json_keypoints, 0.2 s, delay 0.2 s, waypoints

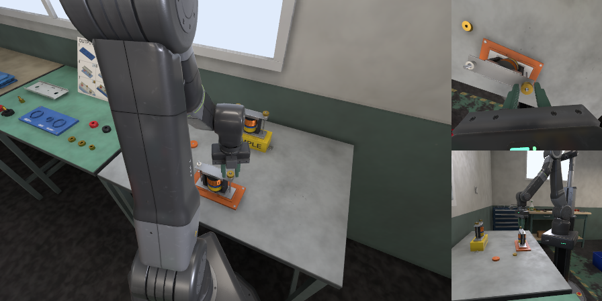R 285 -248 934, -1 -1 -100, -40 -91 1, 32. Base. Head -27 47. Camera -98 -37 1508, 61 -31 -73, -45 -89 0
{"arm": {"points": [285.6, -247.6, 1054.4, 295.3, -224.9, 934.2, 274.4, -272.1, 934.6]}, "base": [0.0, 0.0, 0.000], "head": [-0.470, 0.815]}

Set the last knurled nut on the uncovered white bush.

{"arm": {"points": [288.5, -246.7, 1083.5, 298.1, -224.0, 963.2, 277.3, -271.2, 963.7]}, "base": [0.0, 0.3, 0.000], "head": [-0.467, 0.814]}
